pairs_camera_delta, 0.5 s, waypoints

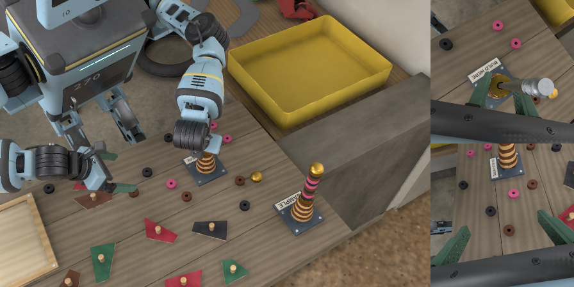R -250 76 1110, 59 15 80, 54 66 -52, 110. L -25 3 1171, 15 11 98, 96 22 -17, 35. Base. Camera 1033, 1 -63 -78

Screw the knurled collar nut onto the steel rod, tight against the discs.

R: position x=+1 y=+0 z=+0 | L: position x=+5 y=+4 z=+0 rotation rx=+0.1 ry=+33.5 rz=+41.8 grip=-10 | base forward=+0 left=+0 turn_left=+0.0
